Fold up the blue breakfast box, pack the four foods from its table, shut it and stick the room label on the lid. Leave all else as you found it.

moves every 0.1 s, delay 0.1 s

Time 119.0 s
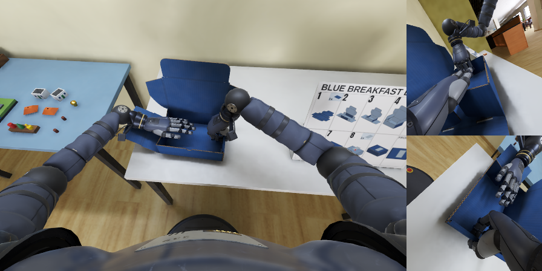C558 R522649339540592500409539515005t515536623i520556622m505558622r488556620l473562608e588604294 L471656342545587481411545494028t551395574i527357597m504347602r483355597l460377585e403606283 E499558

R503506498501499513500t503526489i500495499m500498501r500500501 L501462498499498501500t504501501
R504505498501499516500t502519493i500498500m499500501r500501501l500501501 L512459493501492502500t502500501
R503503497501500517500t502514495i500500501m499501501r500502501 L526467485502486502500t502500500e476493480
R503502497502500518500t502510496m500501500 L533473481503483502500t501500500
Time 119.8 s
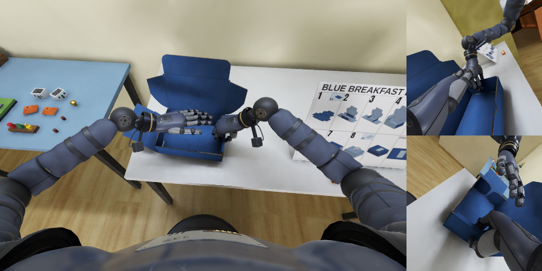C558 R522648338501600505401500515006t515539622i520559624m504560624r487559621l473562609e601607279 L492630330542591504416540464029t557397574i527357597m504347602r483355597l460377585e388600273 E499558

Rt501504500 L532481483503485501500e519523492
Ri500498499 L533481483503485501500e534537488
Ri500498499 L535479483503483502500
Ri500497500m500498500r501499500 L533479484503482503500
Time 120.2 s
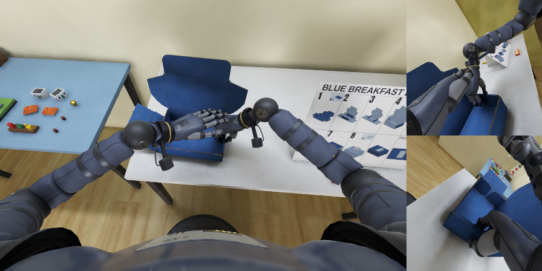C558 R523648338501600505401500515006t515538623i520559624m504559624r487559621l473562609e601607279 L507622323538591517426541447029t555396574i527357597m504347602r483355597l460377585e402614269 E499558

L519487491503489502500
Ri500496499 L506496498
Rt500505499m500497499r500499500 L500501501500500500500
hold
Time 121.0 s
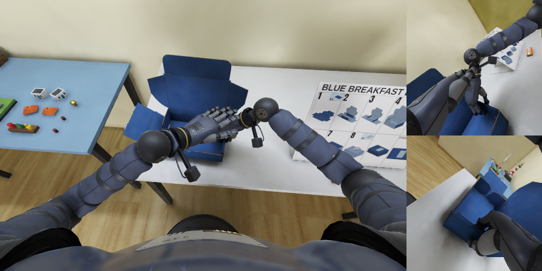C558 R523648338501600505401500515006t515538624i520558624m504558624r488558621l473562609e601607279 L511618321534591522431541440035t569408581i525363604m504352607r483357599l460378586e411619268 E499558

Rt500506498i500496499m500497499 Lt474585544i496529519m500536518r504525517l508512512
Lt444580527m500531511r504528516l509512511
Lt452550509i499510505m500519505r502519509l507512509
Lt474526498r501512505
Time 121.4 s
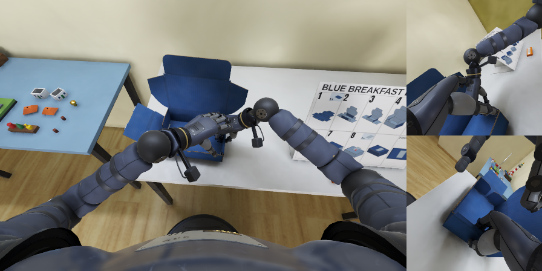C558 R523648338501600505401500515005t515538624i521558624m504558624r488558621l473562609e601607279 L511618321534591522431541441096t528503626i521392623m504391625r487388620l470392599e411619268 E499558

Lt491510497
Lt492503499l501502501
Rt501509497i500494498m500496498l500499500 L500501500t494494501i500505501m500506499r500506500l501503502
Rt501517494i500490496m500494497 L501505501t497492501i500510501m500511499r500510500l501507504
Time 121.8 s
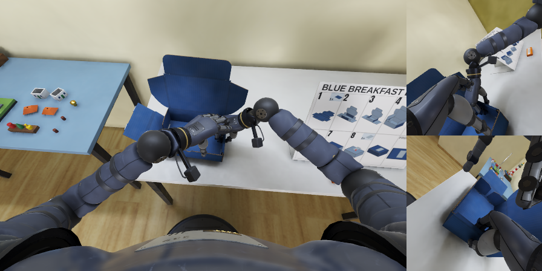C558 R523648338501600505401500515005t515538624i521558624m504558624r488558621l472562609e601607279 L511619321534591522431541441095t515508624i521398625m504397625r487397622l472397603e411619268 E499558

Rt502518493i499489496m500493497r500499500 L502509502t499490501i500513501m500512500r500512500l501508504
Ri499489496l500499500 L503510502t500488500i500512500m500513500r500512500
Rt502518493m501493497 L503510502t500488500i500512500m500513500r500512500l500506503
Rl500499500 L503510502500501500500t500489500i500511500m500512500r500512500l500512503
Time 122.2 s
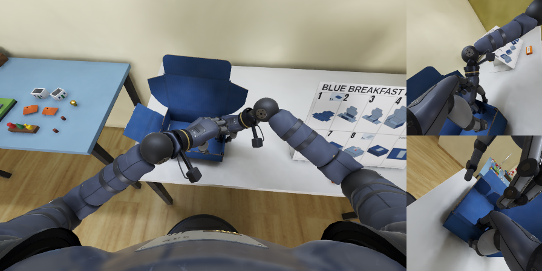C558 R523648338501600505401500515004t515538624i520557624m504557624r488558621l472561609e601607279 L512622321534591522431541441068t515495625i521413625m504412625r488411622l472405607e411620266 E499558

Rr500499500l500499500 L503510502t500488500i500512500m500512500r500512500l500518502
L503510502t500489500i500512500m500512500r500512500l500514501
L503510502t500497500i500505500m500505500r500505500l500504500
L503510502500501500500t500498500i500505500m500505500r500505500l500505500
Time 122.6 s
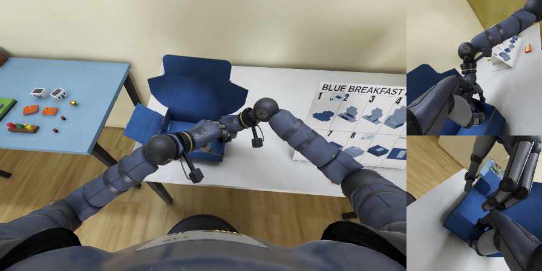C558 R523648338501600505401500515004t515538624i520557624m505557624r488558622l472560609e601607279 L514627322534591522430541441042t515483625i521426626m504426625r488425622l472422609e412620265 E499558

L504512502t500497500i500505500m500504500r500505500
L505519503t500496500i500506500m500504500r500505500l500504500
L507525504t500495500i500506500m500504500r500504501l500505500
L505523503t500495500i500506500m500504500r499503501l500505500
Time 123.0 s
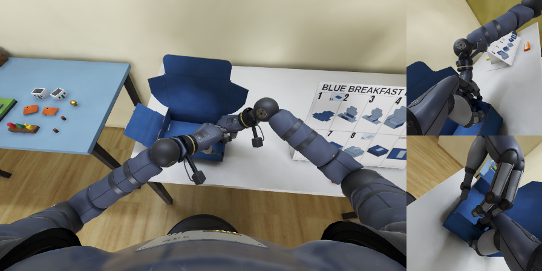C558 R523648339501600505401500516004t515539624i520557624m505557624r488558622l472560609e601607279 L516633323535591523430542442033t515480625i521433626m504431625r489436621l473430609e413622264 E499558

L502518504t500495500i500506500m500504500r499502501l500505500
L500519504t499497500i500506500m499504500r499503501l500505500
L501518503t500499501i500506500m499504500r499503501l500505500
L500516502t501499501i500506500m500505500r499503501l500505500
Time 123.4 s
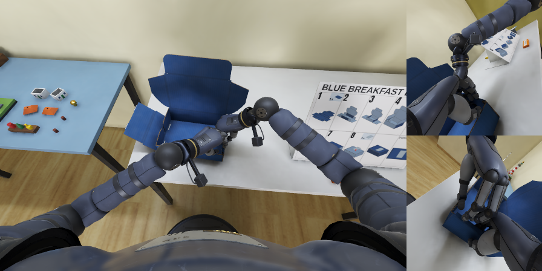C558 R523648338501600504401500516004t515538624i520557624m505557624r488558622l472560609e601607279 L517638323535590523430542443016t513468623i521440626m504436625r488441622l473437609e413622262 E499558

L499517501t502499501i500501499m500505500r499505500l500505500
Lt502497501i500501499m500505500r499505500l500505500
Lt502498501m500505500r499505500l500505500
Lt502498501i500502500m500504501r500503500l500505500
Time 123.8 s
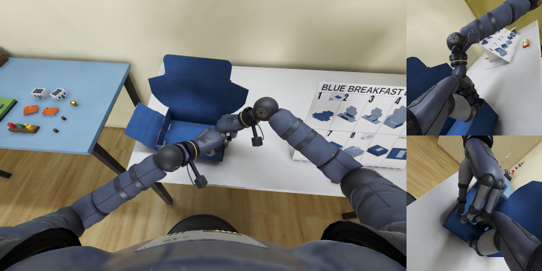C558 R523648339501600504401501516004t515538624i520557624m505557624r488558622l472560609e601607279 L517639323537590524430544443009t514464624i521438626m504442625r487447622l472443609e413622261 E499558

Rt501518493i500488495l500499500 Lt501496500m500505500l500504500
Lt501495500m500505500
Lt500495500m500504500
L499512502t500499499i500503499m500500499
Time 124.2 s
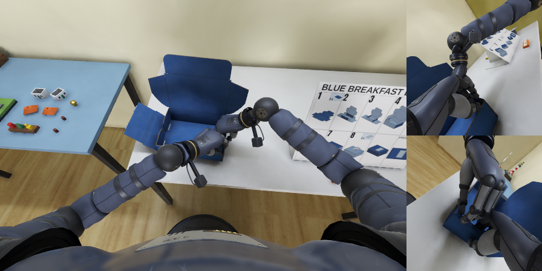C558 R523648339501600505401500515004t515538624i521557624m505557624r488558622l472559609e601607279 L517639324537590523430544443001t515459624i521438626m504448626r488449622l472447609e413622261 E499558

L499505502t500495498i499506499m500501499
L499497501i499506499
L498490502
L496487502t500497499i500506498
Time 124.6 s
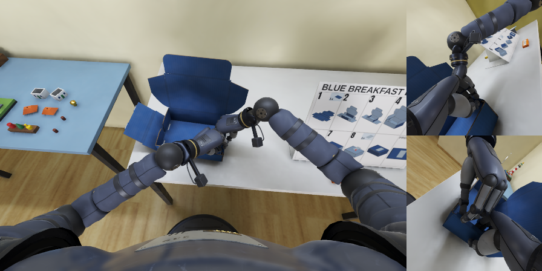C558 R523648338501600505401500515004t515538624i521557624m505557624r488558622l472559609e601607279 L516636323535591522430541442000t515456623i521443625m504448625r488450621l472447609e413622262 E499558

L497496500t500497499m500502499
Rr500500501l500499500 L499506499t500496498i500502499
L499510499t501495498i500503499
Rt502518493i499489495r500496499 L498509499t501494498m501502499
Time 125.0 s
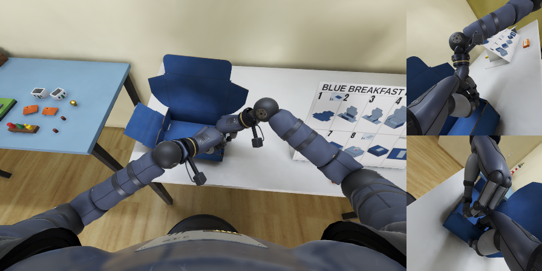C558 R523648338501600505401500515004t515538624i521557624m505557624r488558623l472558609e601607279 L516637323535591522430541442000t516455622i521444624m504449625r488449622l472447609e413622262 E499558

L497511498t501493498i500504499
L497514498m500503499
L498518498t500493497i499507498m500503499
L498520498t500492497
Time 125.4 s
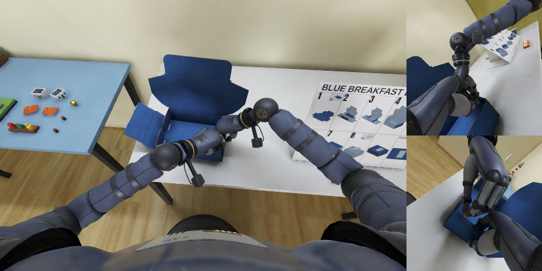C558 R523648338501600505401500515004t515538624i520557624m505557624r487557622l472558609e601607279 L515637323537590523431544443000t516452622i521441625m504450625r488449622l472447609e412622261 E499558

L497520498t501492496i499509497m501503498
L498520499t501491496i500511497m500504498
Lm500504498
Lt501491496i499513496
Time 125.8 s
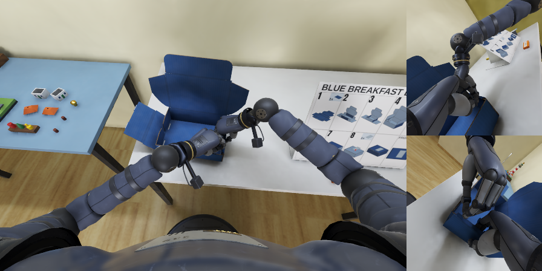C558 R523648338501600505401500515004t515538624i520557624m505557624r487557622l472558609e601607279 L515638323538589524431545443000t517448620i522438626m504452624r488449622l472447609e411622260 E499558

Lt501491496
Lt501491495i499515495
Ri500488495m500493496r500498500l501499500 L499518501t501491495m501503499
L500513502
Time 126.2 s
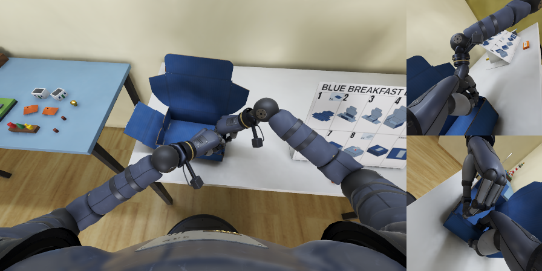C558 R523648338501600505401500515004t515538624i520557624m504557624r487557622l472558609e601607279 L515638323538589524431545443000t517447620i521439626m504452624r488449622l472447609e411622260 E499558

L501508502
L502504503
L503500502
L502500502
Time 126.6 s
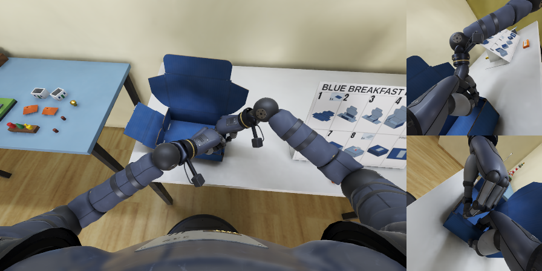C558 R523648338501600505401500515004t515538624i520557624m504557624r487557623l473557609e601607279 L515637323535591522430541442000t517448620i521441625m505453623r488449622l472447609e412622262 E499558

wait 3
Rt501514495i500492497m500494497r500499500
Rt501510497i501494498m500495498r501500500
Rt501508497i501496498m500496498
Rt500507498i500497499m500497499
Rt500506498i500497499r500499499
Rt500505498m500498499
Rt500504499i500497500 L500501500
L500503500
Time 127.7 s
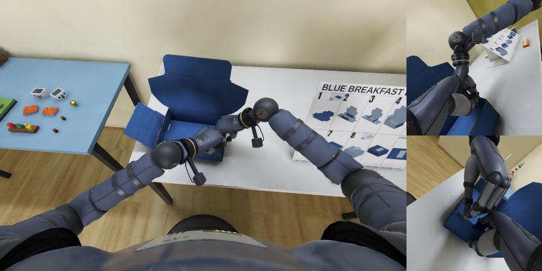C558 R523648338501600505401500515006t515537624i521558624m504557624r488557622l473557609e601607279 L516637323535591522430541442000t517448620i521441625m505453624r488449622l472447609e413622262 E499558

Rt500504499i500498499 L499506499
Rm501499500 L498509499
L498511499
L499511499
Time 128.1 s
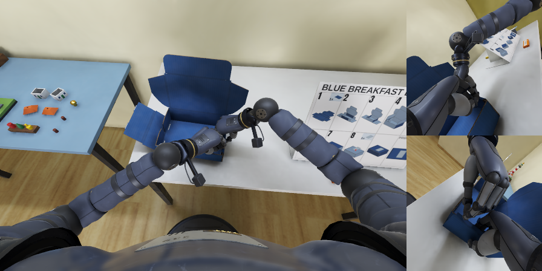C558 R523648338501600505401500515006t515537624i521558624m504558624r488557622l473557609e601607279 L515637323536590523430543442000t517448620i521440625m505453624r488449622l472447609e412622262 E499558

Ri500498500m500498499
hold
hold
L497498501t500493496i499513496m500501499
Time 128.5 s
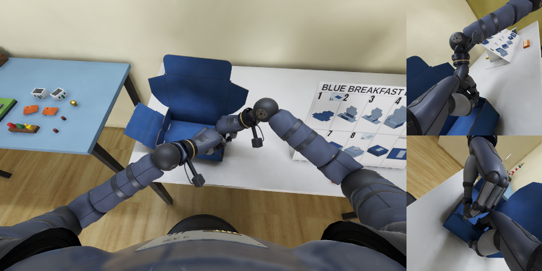C558 R523648338501600505401500515006t515537624i521558625m504558624r488557622l473557609e601607279 L515637323536590523430542442000t517447620i521440626m505453624r488449622l472447609e412622261 E499558

L493487503t499503501i499508498m499496501r500496500l500496500
L478480507499501502500t498519504i499497500m499484503r500489500l500490500
L461483511498502504500t498516504i499500500m499490502r500493500l500494500
L457493521495504509500t499521503i500492500m500485501r500491500l500488500
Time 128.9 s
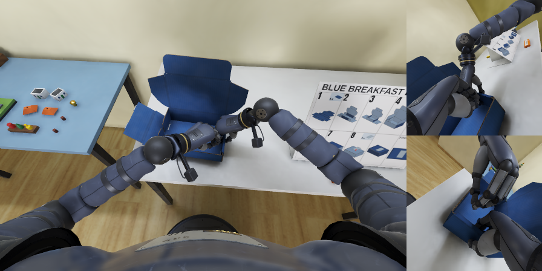C558 R522648338501600505401500515006t515537624i521558625m504558624r488557622l473557609e601607279 L505631326533592520428538442005t515461623i521440625m504441626r488441622l472440609e403616266 E499558

L462503532492506514500t500507501i500498500m500496499r500497500l500496500
L466508538491506517500t500511500i500491500m500490500r500490500l500491500
L468510537490506518500t500503500i500497500m500497500r500496500l500497500
Rt501504499 L472516531492506515500t500510500i500490500m500490500r500489500l500490500
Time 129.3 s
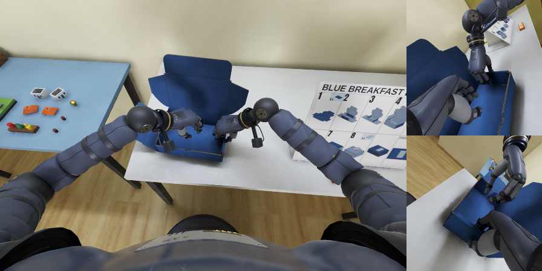C558 R522648338501600505401500515006t515537624i521558625m504558624r488557622l473557609e601607279 L489634340510599506417512446026t515474624i521433625m504432625r488432622l472431609e398602282 E499558

L479524523494505511500t500503500i500497500m500498500r500497500l500497500
L489534513497502506500t500510500i500491500m500491500r500490500l501490500
L497541504499501502500t500503500i500497500m500497500r500497500l501497500
L500538500t500510500i500490500m500490500r500490500l500490500
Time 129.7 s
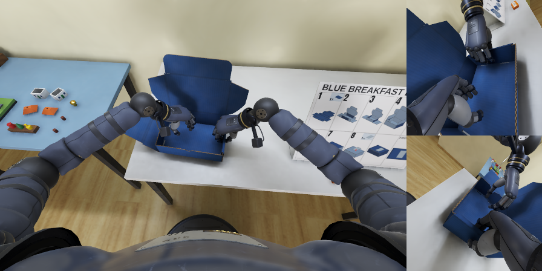C558 R523648338501600505401500515006t515537624i521558625m504558624r488557622l473557609e601607279 L482649347500600499413500450042t515482624i521424626m504424625r488424622l473422610e401602285 E499558

L500529499t500516500i500484500m500484500r500485500l500488499
L500516500t500523500i500478500m500478500r500482500l500483496
Lt500522499i500480500m500481500r500482500l500485494
L498508498t501522497m500483499l500490496
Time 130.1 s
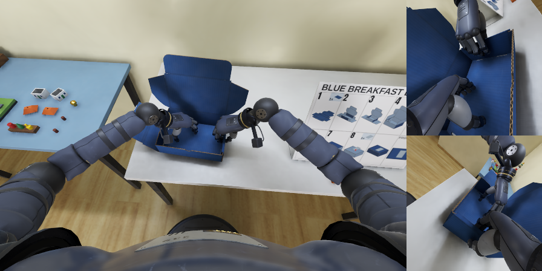C558 R522648338501600505401500515006t515537624i521558625m504558624r488557622l473557609e601607279 L483655348500600500413500450083t515501625i521401626m504405625r488404622l472404606e402604284 E499558

Lt501516496i500495499m500485500r500491499
Lt500507498m500485500l500498499
R500501501 Lt500499501m500486500l500498499
L501504500t500495502m500490499
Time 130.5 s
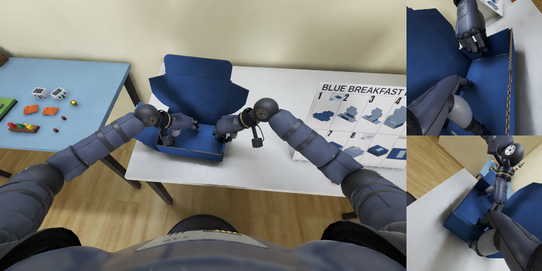C558 R523648338501600505401500515006t515536624i521558625m504558624r488557622l473557609e601607279 L483655347502600501414502450096t515515622i521396625m504393625r488395621l472399604e402604283 E499558

L501488500
L501466500t500495502i500502501m500501501
L497451500500501501500t500491502i500505501m500508501
L492451498t499500500i500499500
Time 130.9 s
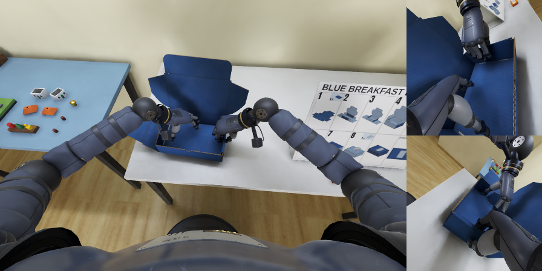C558 R522648338501600505401500515006t515536624i521558625m504557624r488557622l473557609e601607279 L482643347500600501413500450096t516507624i521400626m504391625r488395621l472397603e399600286 E499558

L485455497499504497500
L479462496499508493500t500505499
L478478497499514488500i500496499
L482495498499519484500m500499500r500499500l500499499
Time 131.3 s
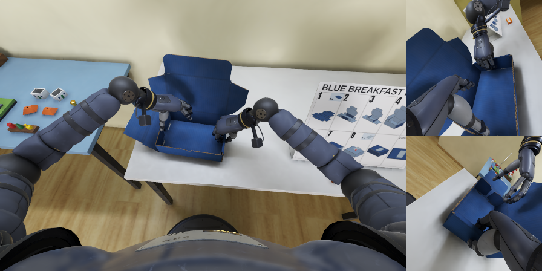C558 R523648338501600505401500515006t515536624i521558625m504557624r488557622l473557609e601607279 L475627345510599499408509462096t515511623i521397625m504395625r488395621l472397603e391593284 E499558

L484505500499521482500t500501500
L485507501499521481500
L486507500500521481500t500501500i500499500m500499500r500499500
L486507500500521482500
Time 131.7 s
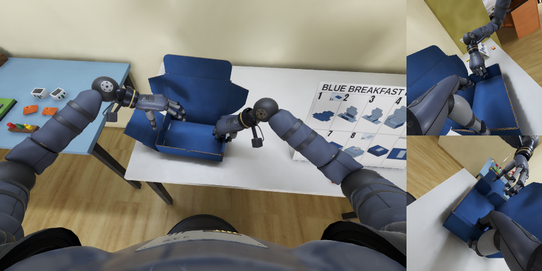C558 R523648338501600505401500515006t515536624i521558625m504557624r488557622l473557609e601607279 L469629345536593491407536492096t515512623i521395624m504394625r488394621l473399604e392597281 E499558

L491505500500514488500
L498502500500505495500
hold
hold
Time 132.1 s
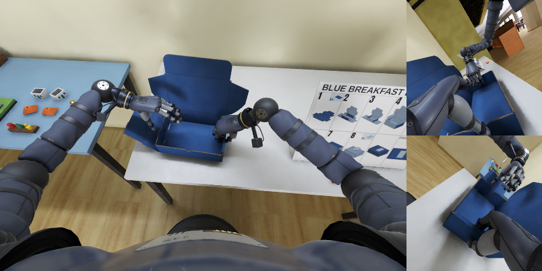C558 R523648338501600505401500515006t515536624i521558625m504557624r488557622l473557609e601607279 L467630345545588486411546503096t515512623i521396625m504394625r487393621l473399604e396599283 E499558

hold
hold
Lt509495502i501495498m500499500
Lt540470500i502486494m500489498r500496499l499496498
Lt558440485i504471483m500473493r498488496l496492495
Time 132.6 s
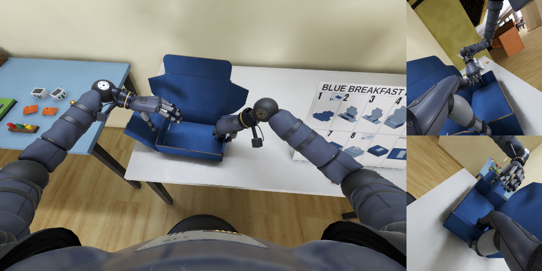C558 R523648338501600505401500515006t515536624i521558625m504557624r488557622l473557609e601607279 L467630345545588486411546503096t531504625i522391623m504390625r487392621l473398604e396599283 E499558

Lt545417464i505467476m500466486r496472485l492485489
Lt503416454i504479482m500473485r496470480l490483485
Lt481443466i502489489m500485489l492487488
Lt479473484i501495495m500490491r499491491
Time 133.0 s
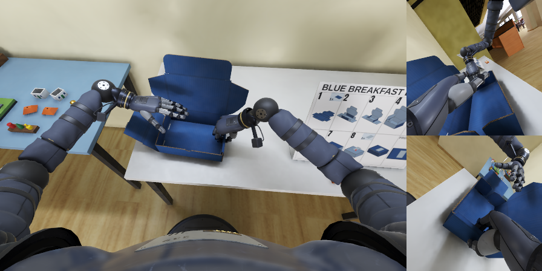C558 R523648338501600505401500515006t515536624i521558625m504557624r488557622l473557609e601607279 L467630345545588486411546503033t568405579i526361602m504353609r483359602l463382591e396599283 E499558

Lt489492496m501493493r499496496l497497496
L500501500t495497499i500497496l499500499
L499517499497500501500
L499539497493500501500i500499499l499497495
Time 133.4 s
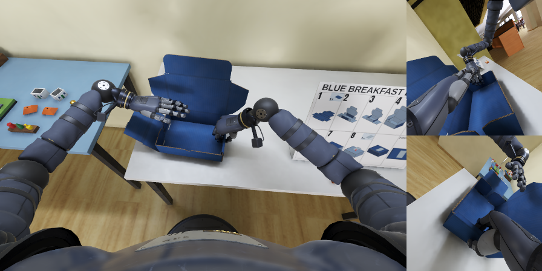C558 R523648338501600505401500515006t515536624i521558625m504557624r488557622l473557609e601607279 L467633344545588484411545502030t556396575i527356596m505347602r482355598l461382591e396600283 E499558

L500548496492500501500
L500545497494500502500t501500500i500501501
L501534498496500501500i500499499
L503524498t499500500i500499499
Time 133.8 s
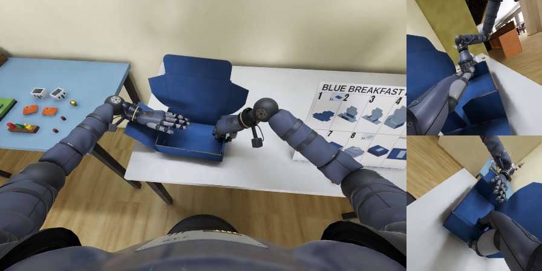C558 R523648338501600505401500515006t515536624i521558625m504557624r488557622l473557609e601607279 L467652343544587475410544498030t557397574i527356597m505347602r482355598l461380588e404605284 E499558

L504516499i500501500
L504512500i500500499
L502509499500500501500i500501500
L501508499t499499500
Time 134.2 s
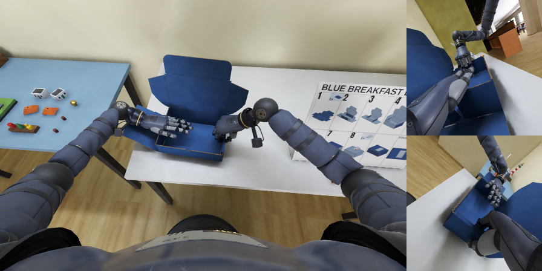C558 R522648338501600505401500515006t515537624i521558625m504558624r488557622l473557609e601607279 L468656343543587478410544499030t555396574i527356596m505347602r482355598l460379588e406606285 E499558

hold
Lt500499500
hold
Lt501500500
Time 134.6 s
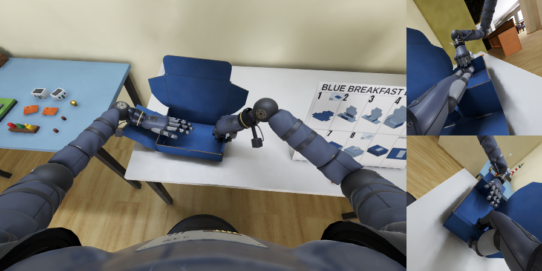C558 R522648338501600505401500515006t515537624i521558625m504558624r488557622l473557609e601607279 L469656343543588478410544500029t555396574i527357596m505347602r482355598l460379588e406606285 E499558

L500507500t499500500
L502507499
L503508499t497499500
L503508499t500500501
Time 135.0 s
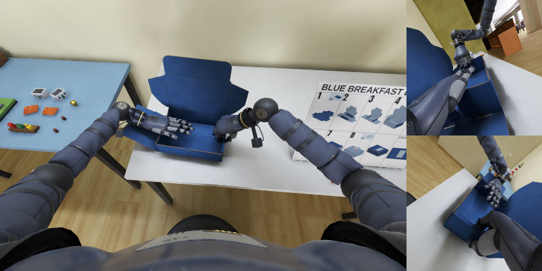C558 R522648338501600505401500515006t515537624i521558625m504558624r488557622l473557609e601607279 L470656343543588478410544500029t555396574i527357596m505347602r482355598l460379588e406607285 E499558

L503509499496499500500t500500501
L503509499t502501500
L502509499
hold
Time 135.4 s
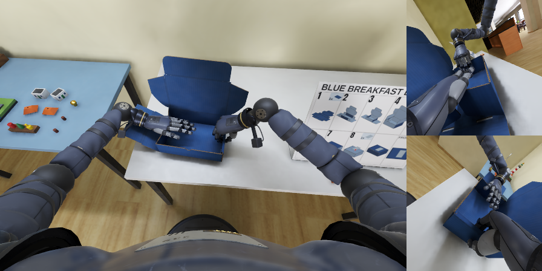C558 R522648338501600505401500515006t515537624i521558625m504558624r488557622l473557609e601607279 L471656343543588479410543499029t555396574i527357596m505347602r482355598l460379588e406607285 E499558

hold
hold
L500509498495500499500
L501510498t500501500
L502510498t499500500
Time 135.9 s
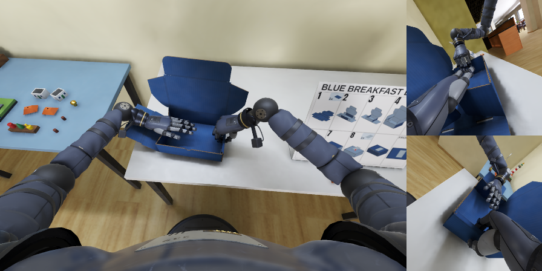C558 R522648338501600505401500515006t515537624i521558625m504558624r488557622l473557609e601607279 L472656343543588478410543499029t556396574i527357596m505347602r482355598l460379588e407607285 E499558

L502511498
L502511498495500499500
L502511498t501500500
Ll500501501
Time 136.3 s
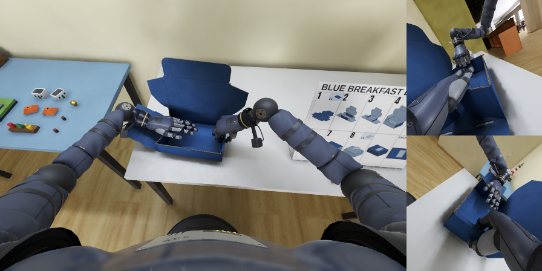C558 R522648338501600505401500515006t515537624i521558625m504558624r488557622l473557609e601607280 L473657342542588478410543499029t554396574i527357596m505347602r482355598l460379588e407607285 E499558

Ll500498497
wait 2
Rt502511497i500493498m500496499r500498499
Rt503521491i499488495m500493497r500497499l500499500 Lt499500500
Rt504528487i499484493m500491496r500496499
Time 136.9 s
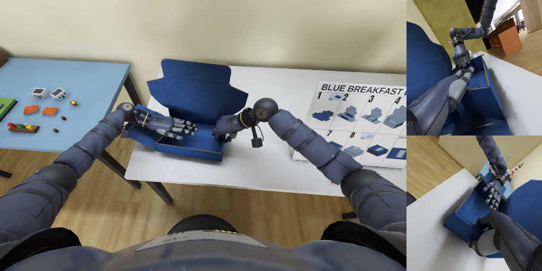C558 R522648338501600505401500515005t515538624i521558625m504557624r488557622l473557609e601607279 L473657342542588478410543499029t555396574i527357596m505347602r482355598l461379588e407608285 E499558

hold
Rm501491496l500498499 Lt500500501
R500501501500500500500t504527487i499484493r501496499 Lt501500501
Lt500500501
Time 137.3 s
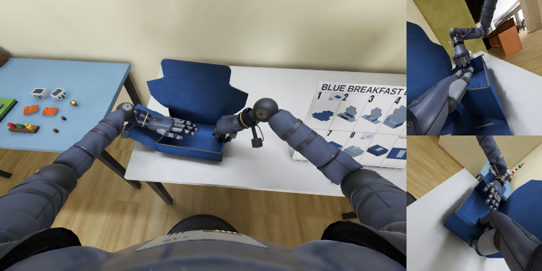C558 R522648338501600506401500515003t515539624i520557624m505557624r487557622l473556609e601607279 L473657342542588478410543499029t555396575i527357596m505347602r482355598l461379588e407608285 E499558

Lt501500500
Lt502501500
L499506500
L498490499495499500500t501500500e493494501
